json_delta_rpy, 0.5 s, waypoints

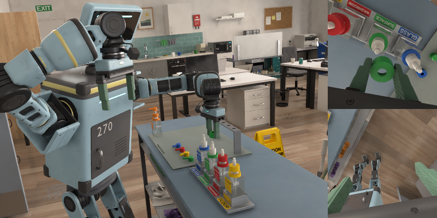R 361 -269 1335, 0 0 -100, 0 -100 0, 110. L 453 224 1069, -1 0 -100, -85 53 1, 37. Base. Camera 886 -922 1515, -49 84 -25, 87 48 -9

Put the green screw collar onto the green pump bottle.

{"right": {"position": {"x": 0.1, "y": -0.2, "z": -0.2}, "rotation": {"roll": 0.0, "pitch": 0.1, "yaw": 0.1}}, "left": {"position": {"x": 2.4, "y": -47.9, "z": -7.5}, "rotation": {"roll": 0.4, "pitch": -0.2, "yaw": 28.9}, "grip": 0.00}}
